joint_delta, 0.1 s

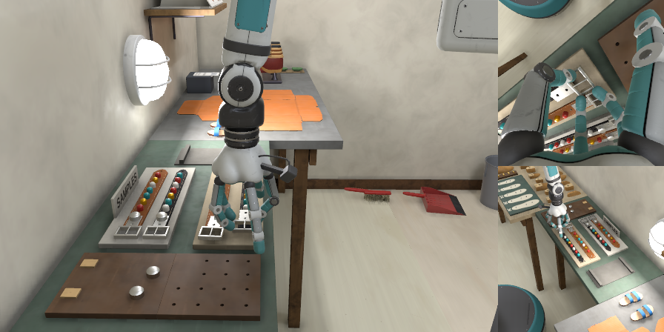R joints -28 61 110 1 9 2, 446 203 39, 0 0 -100, 91 42 0, 36, tips 0 -25 146, 98 -32 140, 16 21 147, -16 21 147, -97 -32 141. Torso joints 867. Base. Camera 134 798 437, 41 -82 -40, -90 -44 -1

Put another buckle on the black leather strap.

R499511493500496500485t500526484i498500502m485479486r515480486l500500500 B500500500
